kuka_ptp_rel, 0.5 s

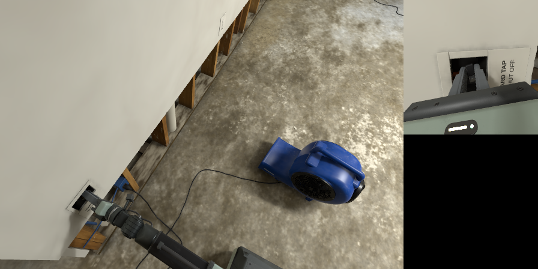R joints -87 178 -5 -12 83, 102 948 624, 7 98 -20, 19 -21 -96, 19. Torso joints 176. Camera 76 468 1585, 46 18 -87, 45 -89 6

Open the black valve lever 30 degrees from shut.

PTP_REL {A1 -0.09, A2 -1.7, A3 0.63, A4 1.17, A5 -16.64}
GRIP(0.0)
